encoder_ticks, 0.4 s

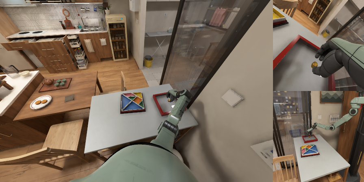R joints 26 40 58 30 -69 -48, 777 -212 86, 7 2 -100, 95 32 8, 34, tips 19 30 149, 31 82 150, 8 83 150, -13 49 79. Torso joints 717. Base. Camera 109 16 848, 68 14 -72, 20 -98 0
2340,2502,2711,2385,1267,1503,34,19,30,149,31,82,150,8,83,150,-13,49,79,717,0,0,2048

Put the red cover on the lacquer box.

2342,2499,2678,2398,1301,1480,26,19,36,149,31,78,150,8,79,150,-13,49,79,717,0,0,2048
